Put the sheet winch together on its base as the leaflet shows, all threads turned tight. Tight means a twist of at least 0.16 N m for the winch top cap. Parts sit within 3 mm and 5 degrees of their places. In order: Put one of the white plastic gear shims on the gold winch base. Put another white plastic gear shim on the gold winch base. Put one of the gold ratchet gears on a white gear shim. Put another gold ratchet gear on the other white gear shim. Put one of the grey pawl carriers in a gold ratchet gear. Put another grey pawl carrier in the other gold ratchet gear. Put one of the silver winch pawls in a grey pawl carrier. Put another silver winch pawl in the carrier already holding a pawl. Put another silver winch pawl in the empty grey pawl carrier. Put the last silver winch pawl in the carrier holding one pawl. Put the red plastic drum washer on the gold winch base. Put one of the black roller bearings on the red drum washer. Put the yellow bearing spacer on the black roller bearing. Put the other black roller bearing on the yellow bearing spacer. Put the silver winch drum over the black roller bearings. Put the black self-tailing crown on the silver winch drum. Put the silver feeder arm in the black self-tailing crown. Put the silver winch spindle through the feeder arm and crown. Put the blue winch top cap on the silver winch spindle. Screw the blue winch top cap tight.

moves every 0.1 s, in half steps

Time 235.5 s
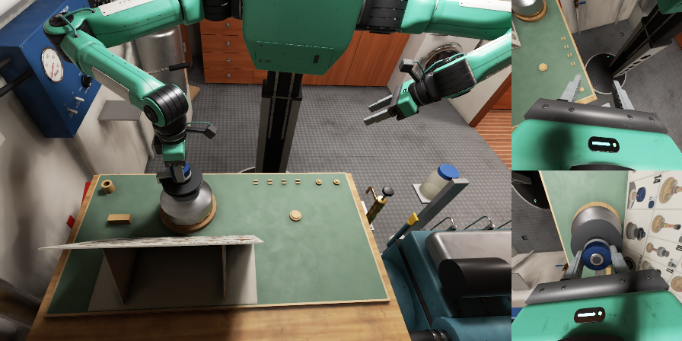C550 R458649371500600500516500401049e387589431 L589625411443577529545500589059e696571448

hold
R499498502500500500500
R500498503
R500498503500494500500
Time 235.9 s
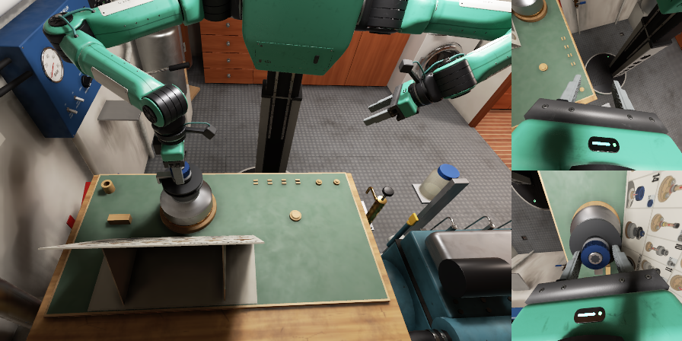C550 R457648370500600500516500401059e387589431 L589625411443577529545500589059e696571449

R500498503500470500500e501492496
R500498503500442500500
R499498502500418500500
R500500503500404500500
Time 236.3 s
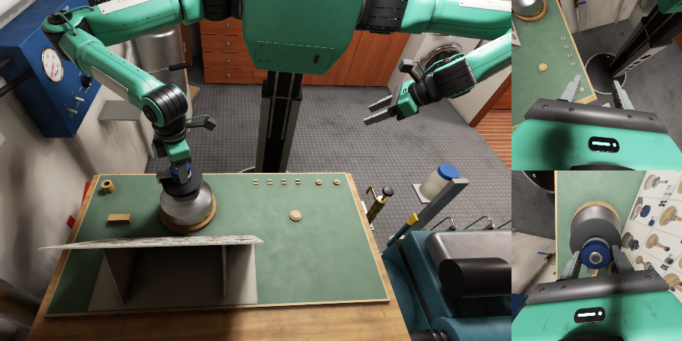C550 R457648370500600500554500416059e387587431 L589625411443577529545500589059e696570449

R500498503500400500500
R500498503500400500500e501492496
R499498502500398500500
R499498502498400499500
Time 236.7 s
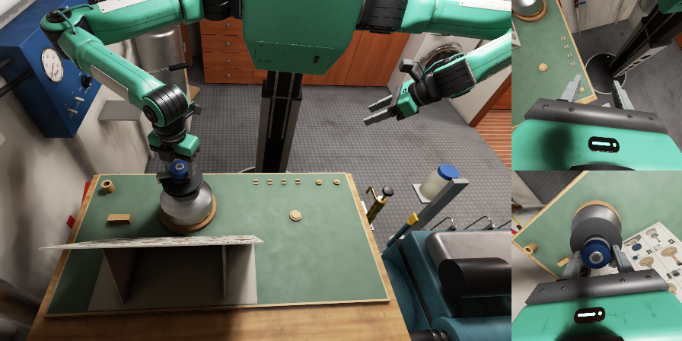C550 R457648370500600501597500477059e387586431 L589625411443577529545500589059e696570449

R500500503498400499500
R499498504500400500500e501490496
R500498503500400500500
R499498502500398500500
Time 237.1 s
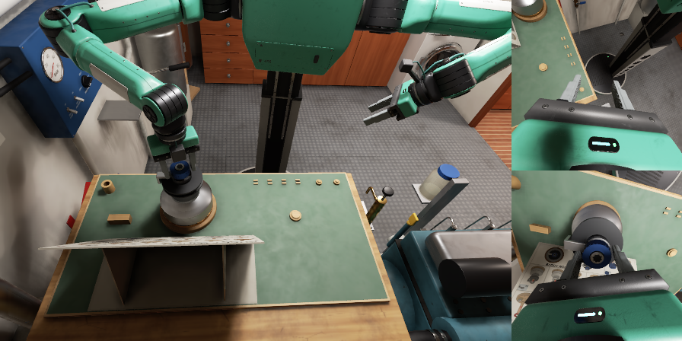C550 R457648370500600500585500552059e386585431 L589625411443577529545500589059e696570449

R500500503500398500500
R500498503500398500500
R500498503500400500500e501492496
R499498502500400500500
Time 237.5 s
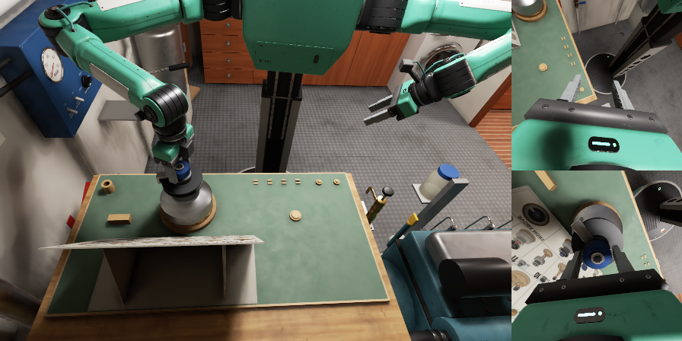C550 R457648370500600500525500597059e386584430 L589625411443577529545500589059e696571449

R499498502500398500500
R500498503500398500500
R500498503500400500500e500490497
R499498502500400500500
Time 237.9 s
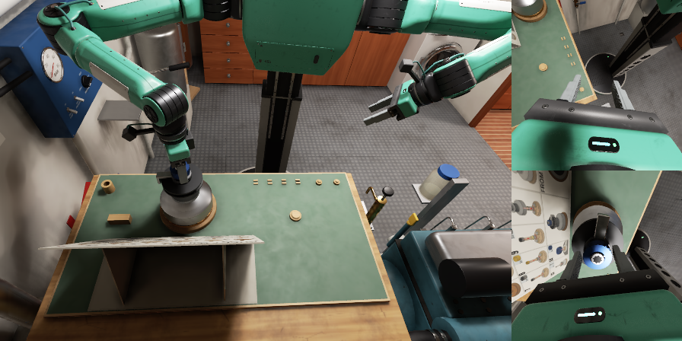C550 R457648370500600500449500586059e386582430 L589625411443577529545500589059e696571449

R499498502500398500500
R500500503500398500500
R500498503500400500500
R500498503500402500500
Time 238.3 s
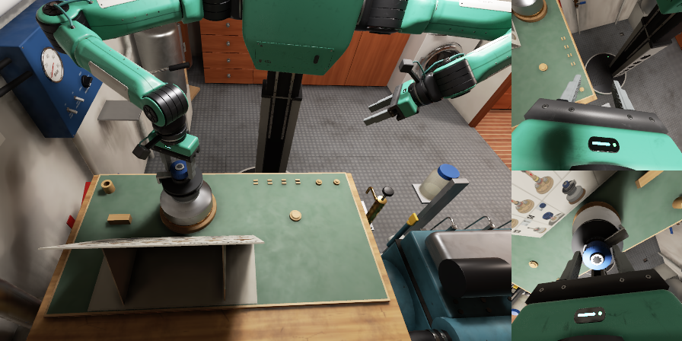C550 R457648370500600500403500526059e386582430 L589625411443577529545500589059e696571449

R499498502500412500500e501490496
R499500502500428500500
R500498503500460500500
R500498503
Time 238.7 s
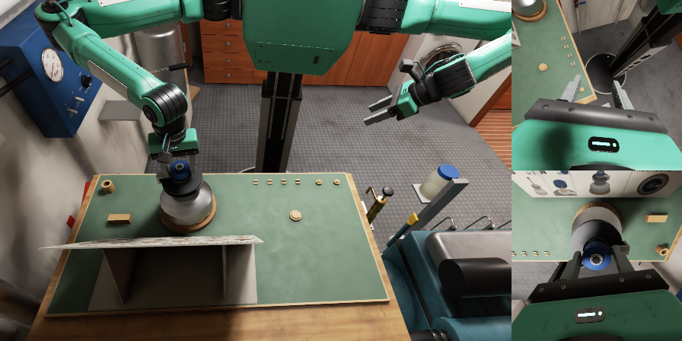C550 R457648370500600500403500474059e386581430 L589625411443577529545500589059e696571449

hold
hold
R500498503500500500483
hold
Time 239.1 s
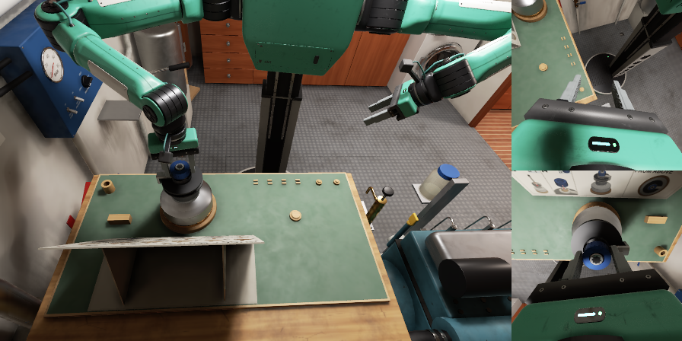C550 R457648370500600500404500474050e386581430 L589625411443577529545500589059e696571449

hold
hold
R499500502500504500500
R499500502500530500500
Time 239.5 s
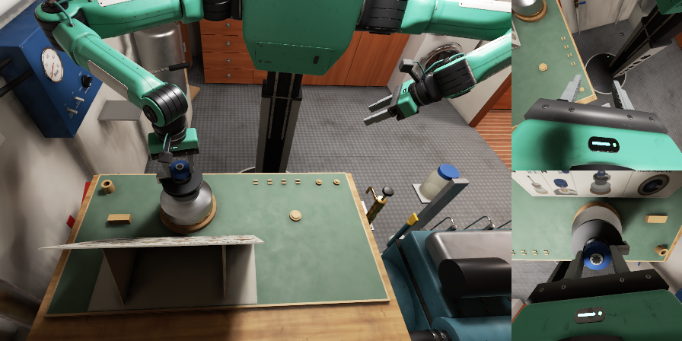C550 R457648370500600500403500475049e386581430 L589625411443577529545500589059e696571449

R499500502500560500500
R500500503500582500500
R500498503500594500500
R500498503500600500500e503502497
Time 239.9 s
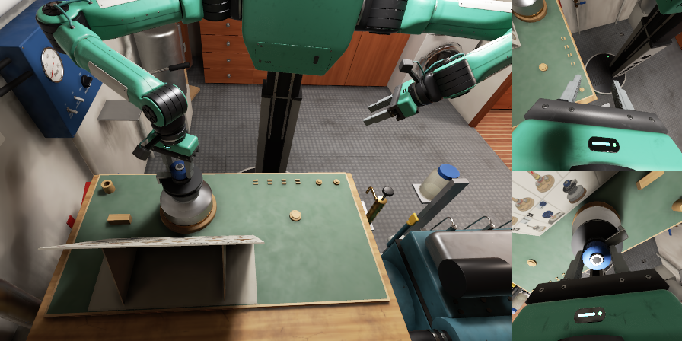C550 R457648370500600500409500542049e386582430 L589625411443577529545500589059e696571449

R500498503500600500500
R502498501500600500500
R502498501500602500500
R502498501500602500500e504504495
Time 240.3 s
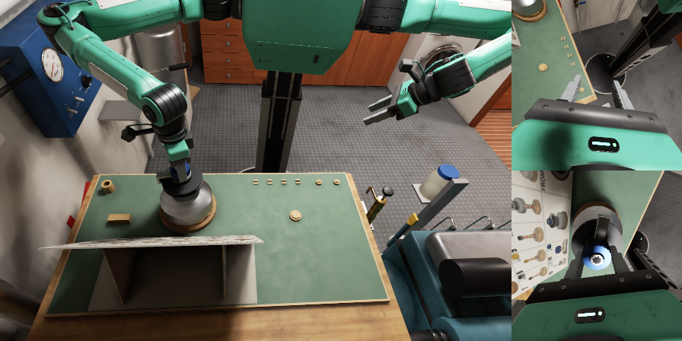C550 R457648370500600500455500589049e386583431 L589625411443577529545500589059e696570448

R502498501500600500500
R503498500500600500500
R503498500500602500500
R503498500500600500500e502498494
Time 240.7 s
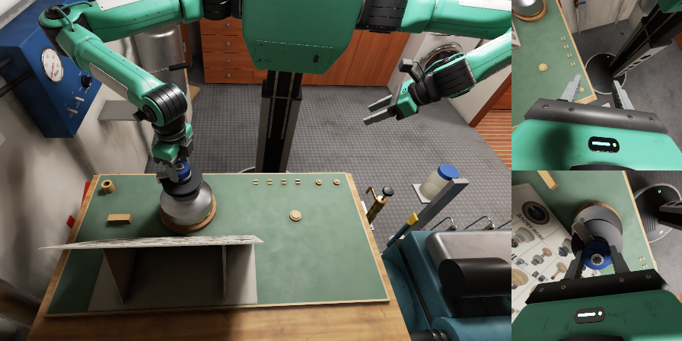C550 R457648371500600500539500592049e386584431 L589625411443577529545500589059e696570448

R503498500500602500500
R501498498500602500500
R503498497500602500500
R503498497500602500500
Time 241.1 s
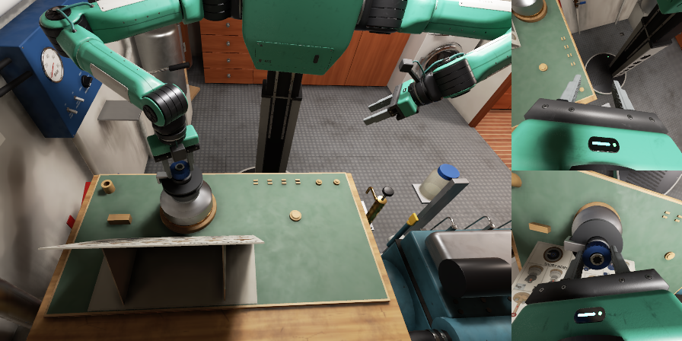C550 R457648371500600501593500537049e386585431 L589625411443577529545500589059e696571448

R501498496497602500500
R501498496497600500500e501504498
R500496497497600500500
R500496497499602502500
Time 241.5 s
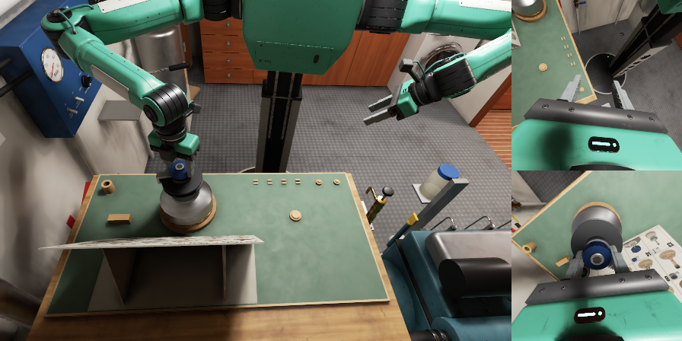C550 R458648371500600501596500471049e386586431 L589625411443577529545500589059e696571448

R500496497500602500500e504504495
R498496496499602502500
R498496496499598502500
R497496497499590502500
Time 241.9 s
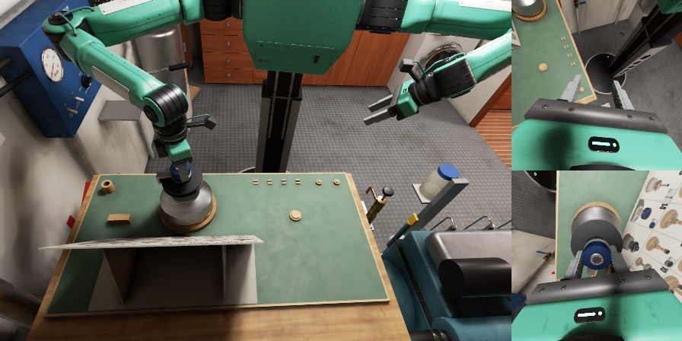C550 R458648371500600501541500409049e387588431 L589625411443577529545500589059e696570448

R497496497499572502500e500496497
R497496497499542502500
hold
hold
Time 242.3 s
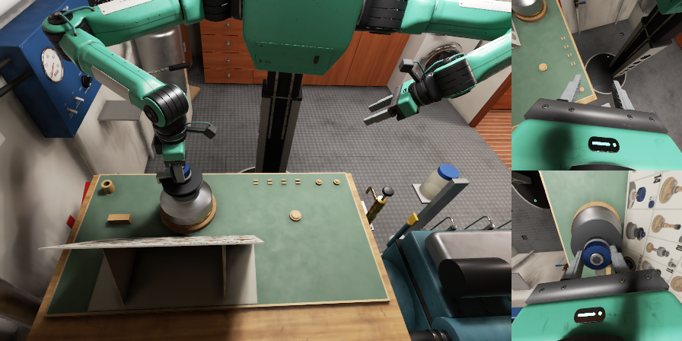C550 R458648371500600500516500401049e387588431 L589625411443577529545500589059e696571448

R498496499500500500510
hold
R497496500
hold
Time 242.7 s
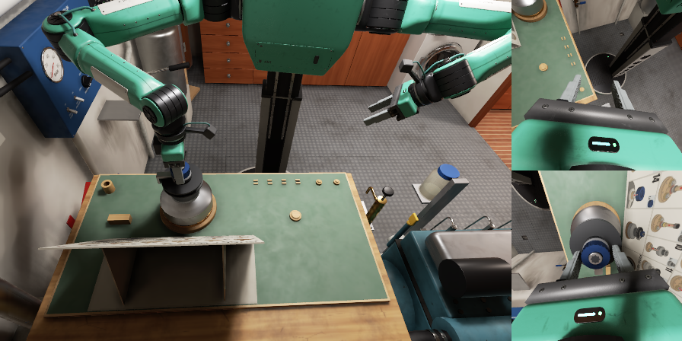C550 R458648370500600501516501401059e387588431 L589625411443577529545500589059e696571448

R499498504499494502500
R500498503499470502500
R499498502500442500500
R499498502500418500500
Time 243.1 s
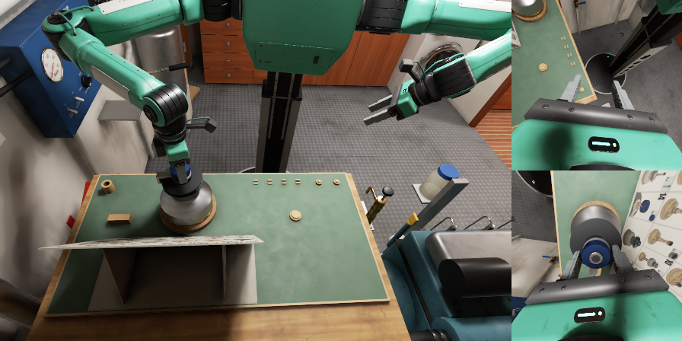C550 R457648370500600500546500411059e387587431 L589625411443577529545500589059e696571449

R499500502500404500500
R500498503500400500500
R500498503500398500500e500490497
R500498503500398500500
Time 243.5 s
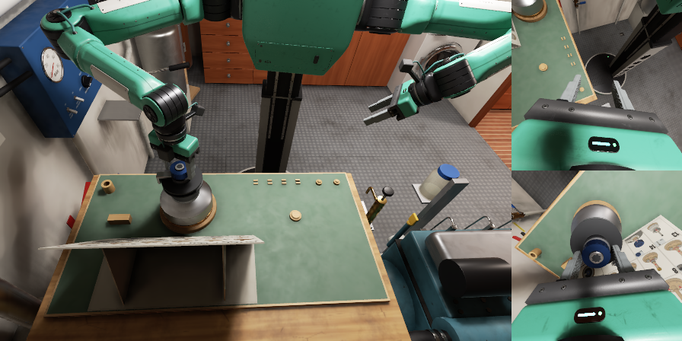C550 R457648370500600500595500468059e386586431 L589625411443577529545500589059e696571449

R500500503500400500500
R499498502500398500500
R499498502500400500500
R500498503500398500500e501490496
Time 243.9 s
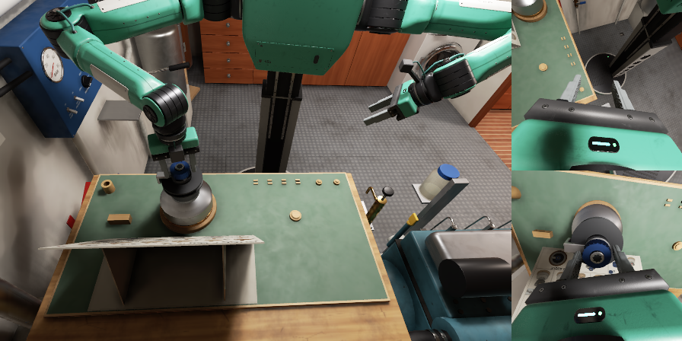C550 R457648370500600500590500543059e386586431 L589625411443577529545500589059e696571449

R500498503500398500500
R500498503500398500500
R500500503500400500500
R499498502500400500500
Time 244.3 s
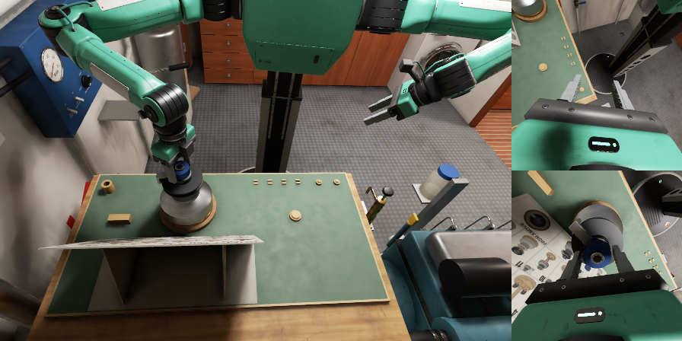C550 R457648370500600500534500594059e386584430 L589625411443577529545500589059e696571449

R499498502500400500500
R500498503500400500500e501488496
R500498503500400500500
R500498503500400500500
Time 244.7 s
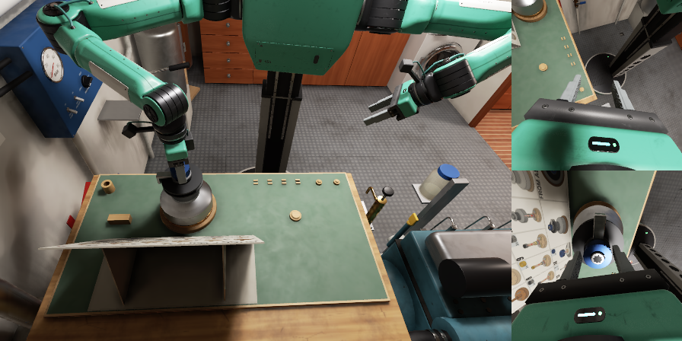C550 R457648370500600500458500591059e386582430 L589625411443577529545500589059e696571449

R500500503500400500500
R499500502500398500500
R499498502502398501500
R500498503502400501500e504492493
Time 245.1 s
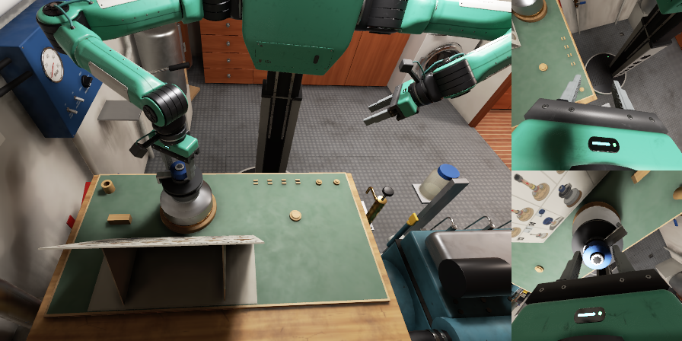C550 R457648370500600500407500536059e386582430 L589625411443577529545500589059e696571449

R500498503500402500500
R499498502500412500500
R500500503500430500500
R500498503500458500500
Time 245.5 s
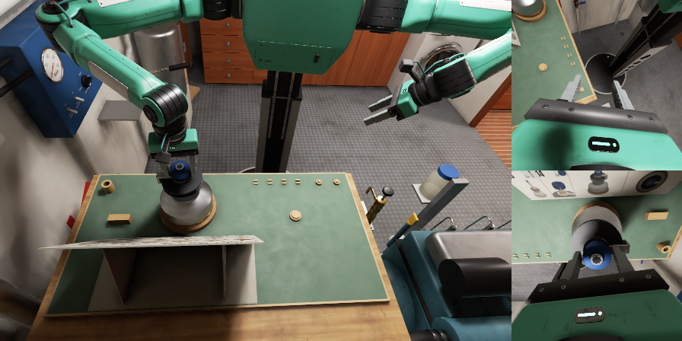C550 R458648370500600500403500476059e386581430 L589625411443577529545500589059e696570448

hold
hold
hold
R499500502500500500483
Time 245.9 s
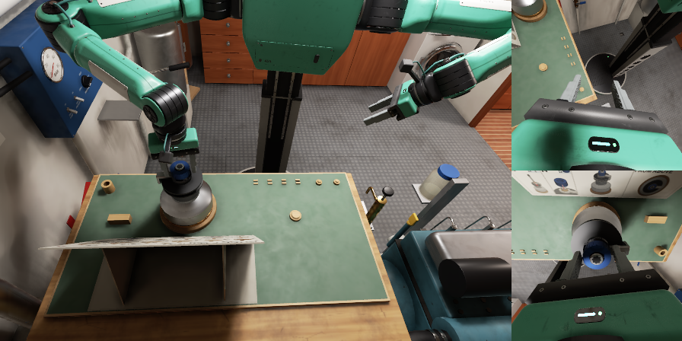C550 R457648370500600500404500474058e386581430 L589625411443577529545500589059e696570448

hold
hold
hold
R500498503498516499500
R500498503498546499500
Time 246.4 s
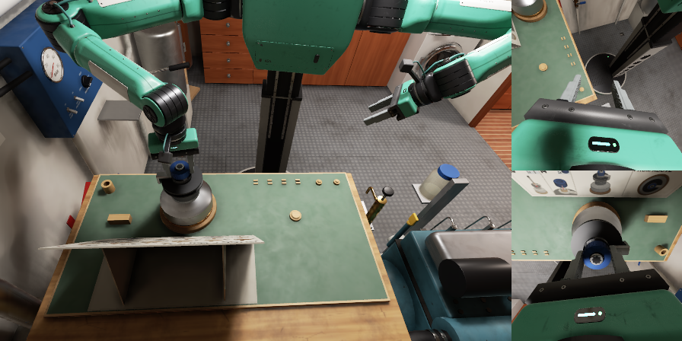C550 R457648370500600500402500478049e386581430 L589625411443577529545500589059e696570448

R500498503500572500500e500496497
R500498503500588500500
R500498503500598500500
R500498503500602500500
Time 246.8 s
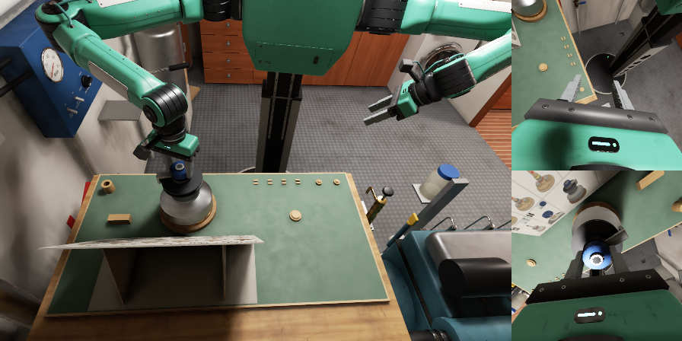C550 R457648370500600500409500541049e386582430 L589625411443577529545500589059e696571449

R502498501500600500500
R502498501500602500500
R502498501500602500500e504504495
R502498501500602500500
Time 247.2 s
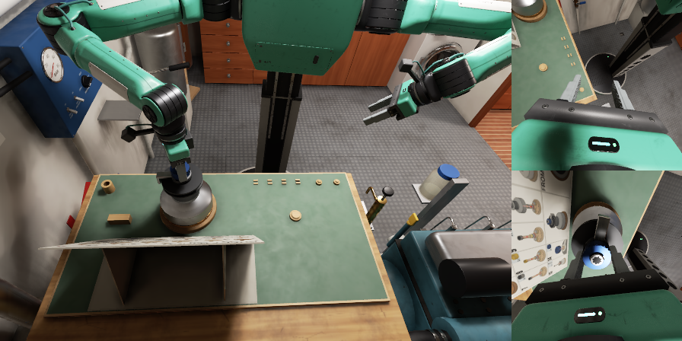C550 R457648370500600500455500589049e386583430 L589625411443577529545500589059e696571449

R503498500500602500500
R503498500500600500500
R503498500498602499500e503500497
R503498500498600499500
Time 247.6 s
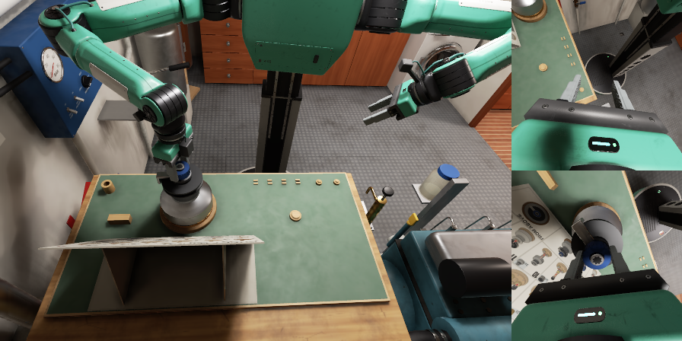C550 R457648371500600501540500592049e386584431 L589625411443577529545500589059e696570448

R501498498500600500500
R503498497500602500500
R503496497497602500500
R503496497497600500500e503504497
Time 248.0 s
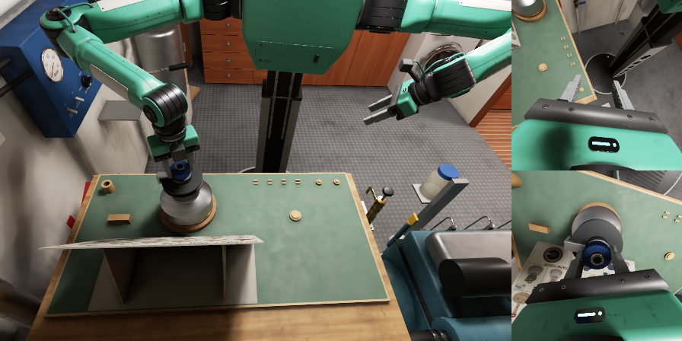C550 R457648371500600501593500538049e386586431 L589625411443577529545500589059e696570448

R501496496497602500500
R500496497499602502500
R500496497499600502500e504504495
R500496497499602502500
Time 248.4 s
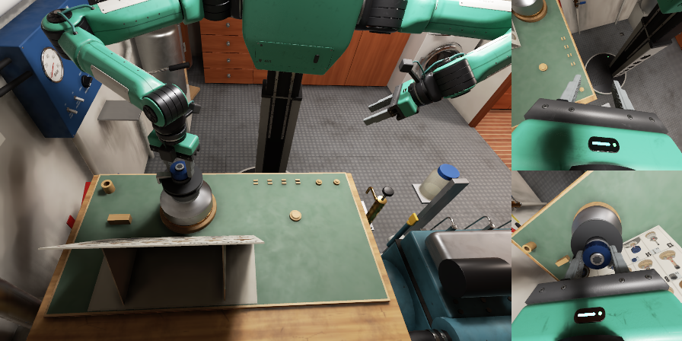C550 R458648371500600501593500462049e386587431 L589625411443577529545500589059e696570448

R498496496499602502500
R498496496499602502500e500500497
R497496497499594502500
R497496497499582502500
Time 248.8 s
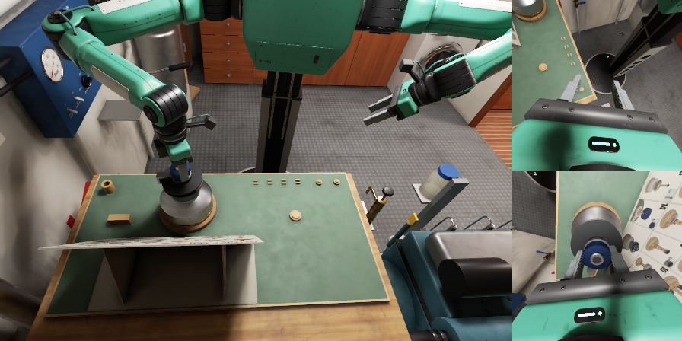C550 R458648371500600501541500409049e386587431 L589625411443577529545500589059e696571448

R497496497499558502500
R497496497499526502500
hold
hold
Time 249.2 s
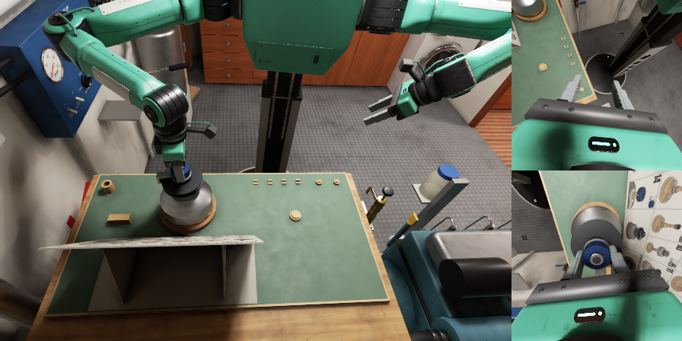C550 R458649371500600500516500401049e387588431 L589625411443577529545500589059e696571448

R497496500500500500511
hold
hold
R499498502
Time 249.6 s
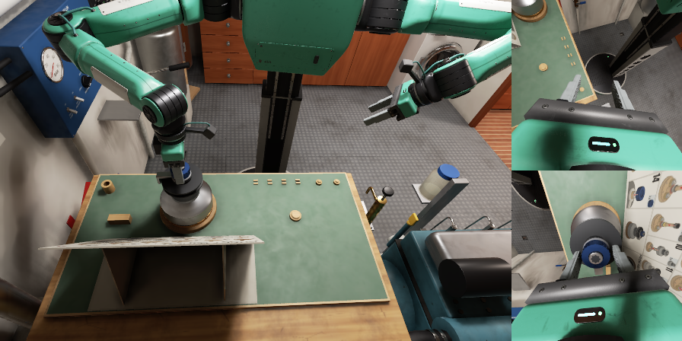C550 R457648370500600501516501401060e387588431 L589625411443577529545500589059e696571448

R500498503499494502500
R500498503499470502500
R500498503500440500500
R499498502500418500500
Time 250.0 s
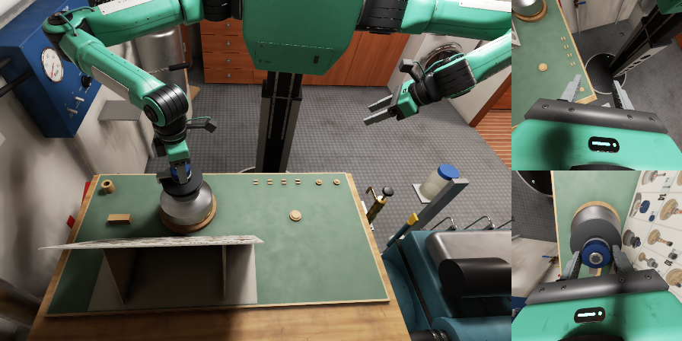C550 R458648370500600500546500411060e387588431 L589625411443577529545500589059e696571449

R499500502500406500500
R499500502500400500500e500490497
R500498503500398500500
R500496503500400500500
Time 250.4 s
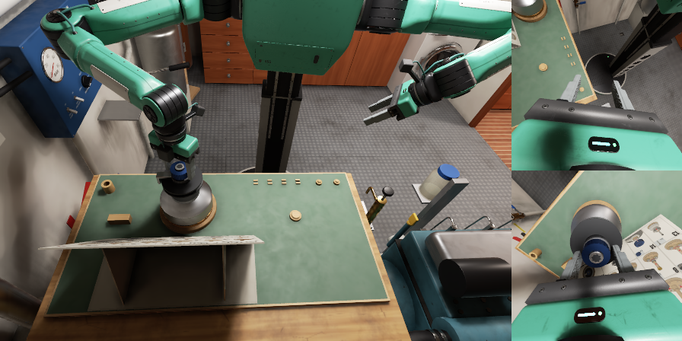C550 R457648370500600500595500468060e386586431 L589625411443577529545500589059e696571449

R500498503500398500500
R499498502500398500500
R499498502500400500500e500490497
R500498503500400500500
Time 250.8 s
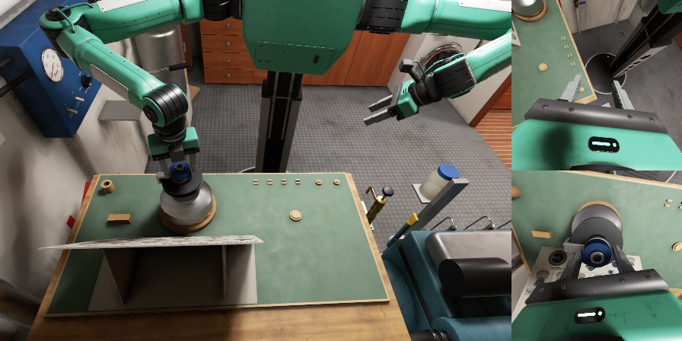C550 R457648370500600500594500535060e386585431 L589625411443577529545500589059e696571449

R500498503500400500500
R500500503500398500500
R499498502500398500500
R499498502500398500500e501490496
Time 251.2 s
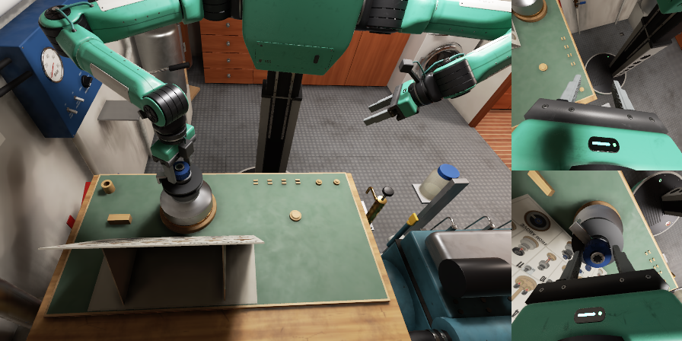C550 R457648370500600500543500590060e386585431 L589625411443577529545500589059e696571449

R500498503500398500500
R500498503500398500500
R500498503500400500500
R499498502500398500500
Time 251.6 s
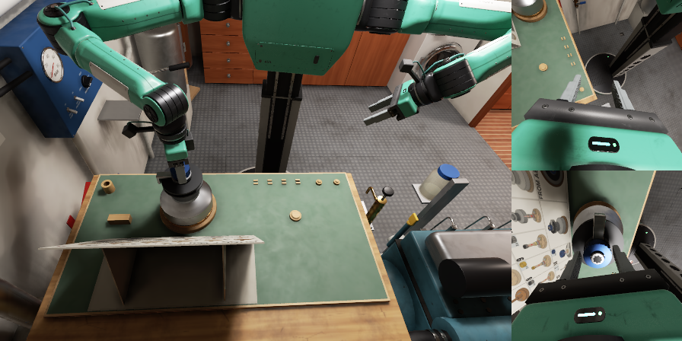C550 R457648370500600500458500591060e386583430 L589625411443577529545500589059e696571449

R499500502500398500500e500490497
R500500503500400500500
R500498503500400500500
R500498503500398500500
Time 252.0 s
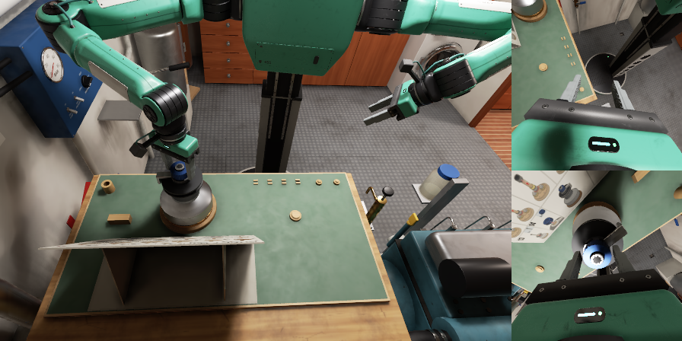C550 R457648370500600500406500535060e386582430 L589625411443577529545500589059e696571449

R499498502500400500500
R499498502500412500500
R500498503499430502500e501490496
R500498503499458502500
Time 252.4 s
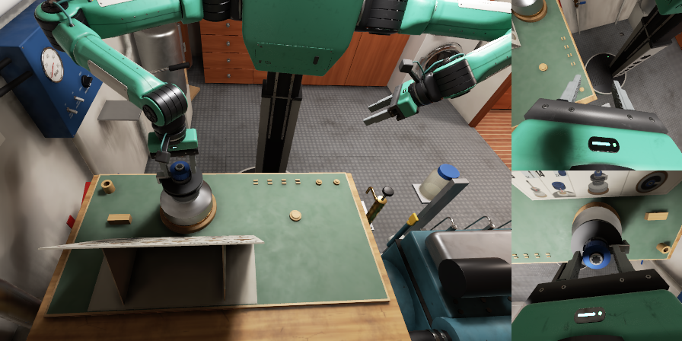C550 R457648370500600499403500476060e386581430 L589625411443577529545500589059e696571449

hold
hold
hold
R500500503500500500483
hold
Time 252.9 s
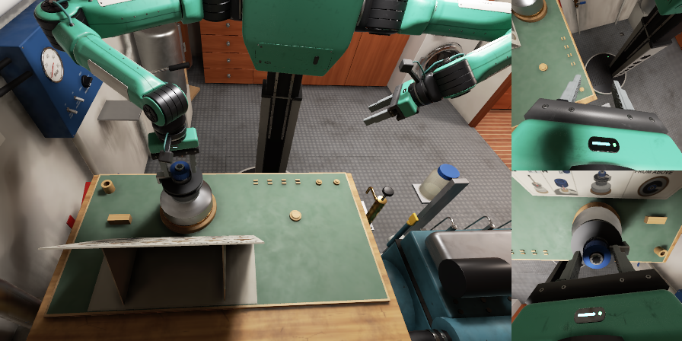C550 R457648370500600500404500473057e386580430 L589625411443577529545500589059e696571449

R499498502
hold
R499498502500518500500
R499498502500546500494
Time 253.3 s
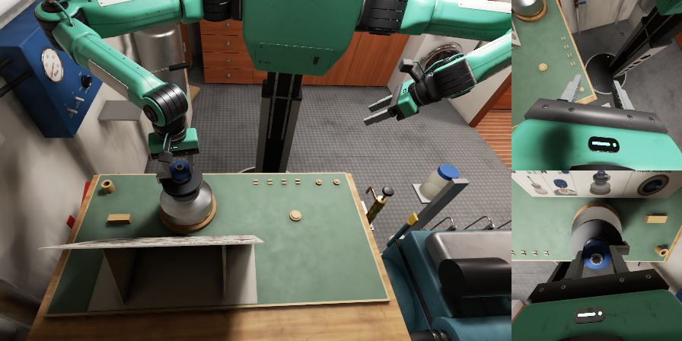C550 R457648370500600500402500478048e386581430 L589625411443577529545500589059e696571449

R499498502500572500500
R500498503500590500500
R500498503500598500500
R502498501500600500500
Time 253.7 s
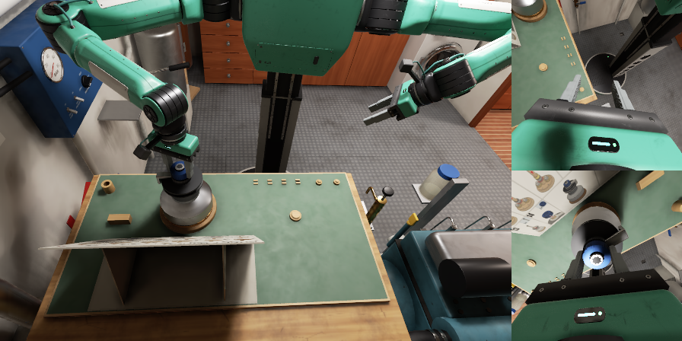C550 R457648370500600500409500541048e386582430 L589625411443577529545500589059e696571449

R502498501500602500500e504502495
R502498501498602499500
R502498501498602499500
R502496501498600499500
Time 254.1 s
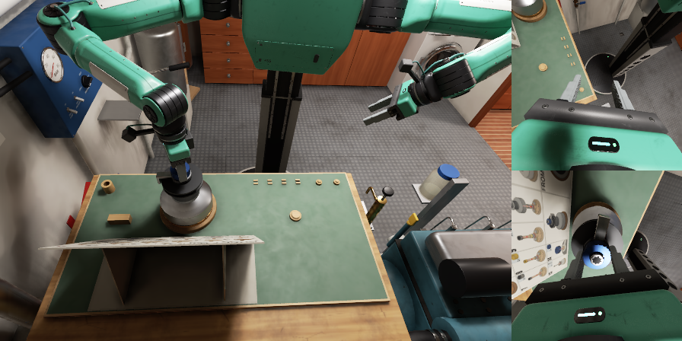C550 R457648371499600500464500593048e386583430 L589625411443577529545500589059e696570448

R502496501498602499500e501504498
R503496500498600499500
R503496500498600499500
R503496500498602499500e503500497
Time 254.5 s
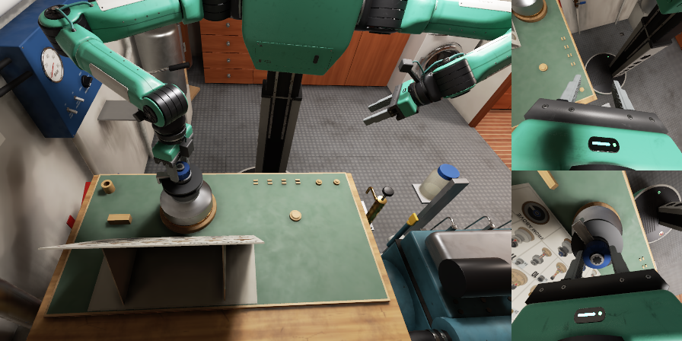C550 R457648371500600501539500592048e386585431 L589625411443577529545500589059e696571449

R501496498498602499500
R501496498498600499500
R501496498497600500500
R501496498497602500500
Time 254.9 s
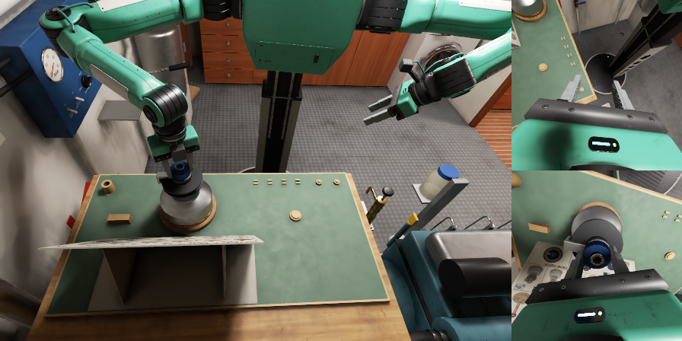C550 R457648371500600501593500538048e386585431 L589625411443577529545500589059e696570448

R500496497497600500500e503502497
R500496497499602502500
R500496497499602502500
R500496497499602502500
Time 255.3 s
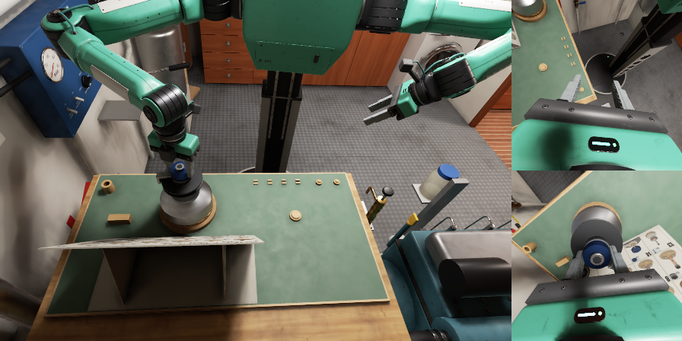C550 R458649371500600501592500462048e386587431 L589625411443577529545500589059e696570448

R500496497499602502500e500498497
R498496499499602502500
R498494499499594502500
R498494499499584502500
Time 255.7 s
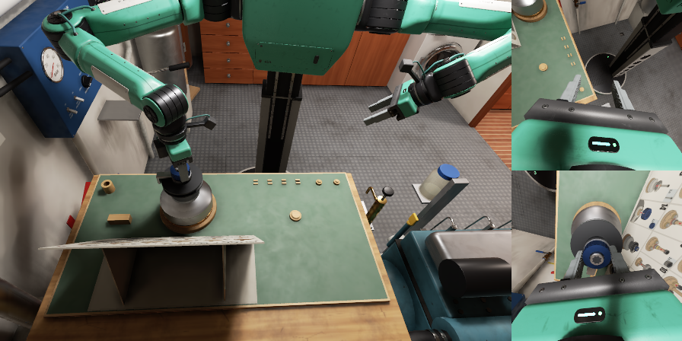C550 R457649371500600500542500409049e386587431 L589625411443577529545500589059e696571448

R500496500500560500500
R500496500500530500500
hold
R503496500498502499504
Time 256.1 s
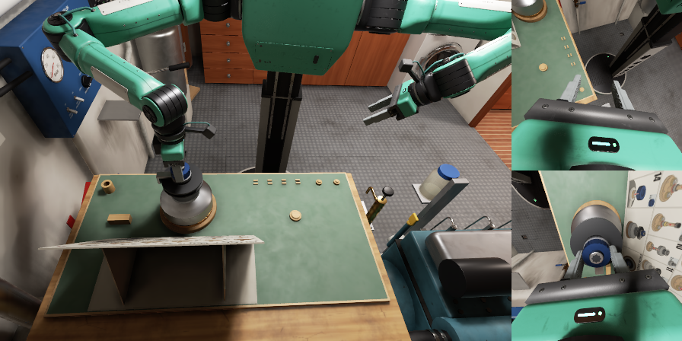C550 R457648371500600500516500401049e387588431 L589625411443577529545500589059e696571448

hold
hold
hold
R503498500500514500500
R503498500500526500500
